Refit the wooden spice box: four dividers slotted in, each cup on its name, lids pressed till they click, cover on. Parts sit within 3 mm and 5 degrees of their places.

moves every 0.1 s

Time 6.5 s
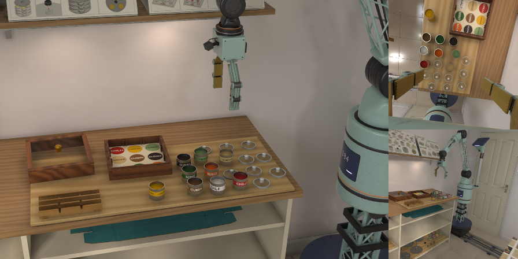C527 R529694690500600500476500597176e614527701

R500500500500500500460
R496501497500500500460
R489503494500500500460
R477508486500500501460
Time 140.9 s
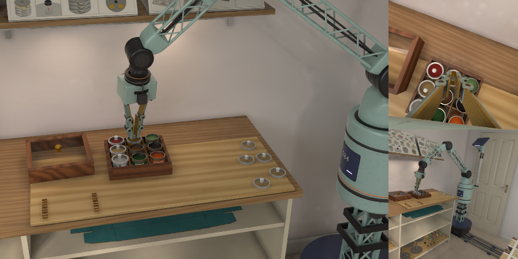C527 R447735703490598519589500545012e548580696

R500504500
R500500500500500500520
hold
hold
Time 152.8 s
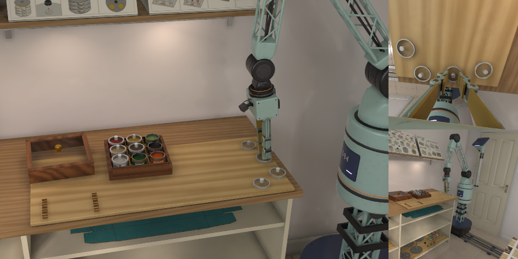C527 R569749695513599502479500598029e578548696

R500500500
hold
hold
hold
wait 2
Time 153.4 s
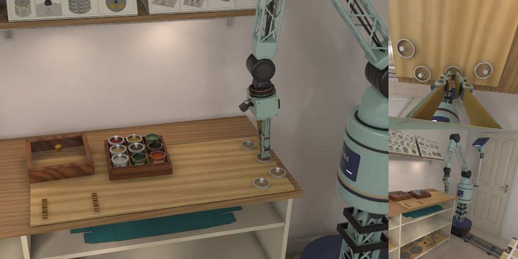C527 R569749695513599502479500598012e578548696

R498493499
R494485498
R480477496
R463476493
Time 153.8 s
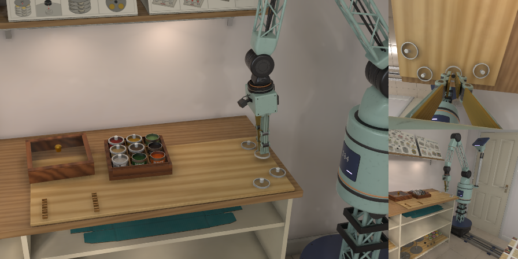C527 R566743694512599502479500598012e583545696

R447481490
R439487487
R435492487
R435493487
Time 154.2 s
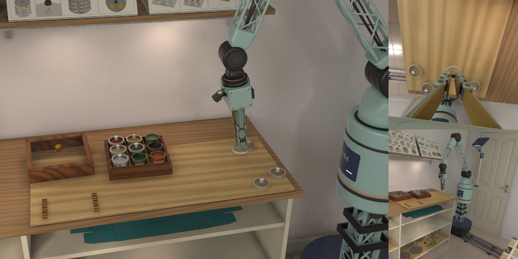C527 R542736689515599503479500598012e581546694

R434494487
R434494486
R435493486
R435493486
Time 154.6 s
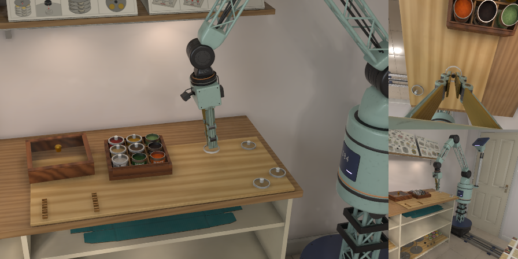C527 R515733683515599503479500598012e572554692

R435494487
R435494487
R434494487
R434494486
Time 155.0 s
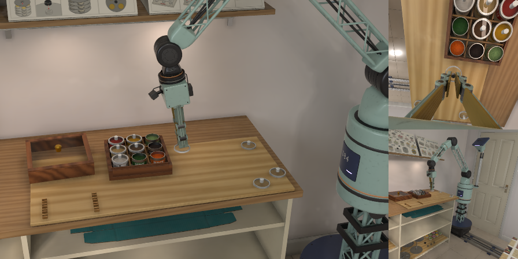C527 R492730678515599503479501598012e561565689

R435495487
R437496487
R445498489
R455501491
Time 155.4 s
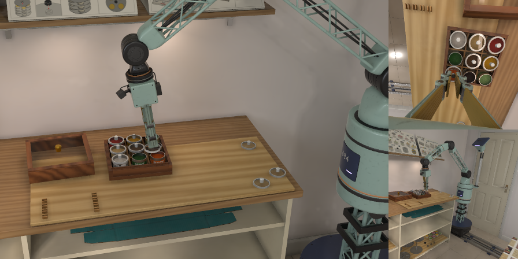C527 R464727672515599503479500598012e549580687

R470505494
R482507496
R493506498
hold
